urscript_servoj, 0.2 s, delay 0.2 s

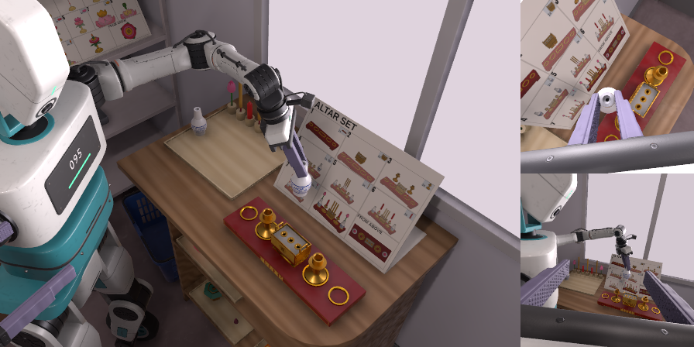R joints 2 47 72 132 -34 89 -8, 221 -259 481, 37 92 -7, 93 -38 -4, 128. L joints 92 42 -76 94 74 -91 52, 585 220 255, 39 1 -92, 4 -100 0, 25. Torso joints 397. Camera 629 -614 1089, -12 68 -72, 98 18 0
servoj([0.0321, 0.8282, 1.2620, 2.3043, -0.5976, 1.5533, -0.1328]) # right
rq_move(0) # right
servoj([1.6070, 0.7339, -1.3297, 1.6401, 1.2973, -1.5895, 0.9083]) # left
rq_move(205) # left
set_torso([0.397])

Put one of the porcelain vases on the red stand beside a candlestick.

servoj([0.0343, 0.8363, 1.2609, 2.3009, -0.5956, 1.5490, -0.1303]) # right
servoj([1.6363, 0.4486, -1.3667, 1.3243, 1.2930, -1.5100, 0.7613]) # left
rq_move(215) # left
set_torso([0.394])
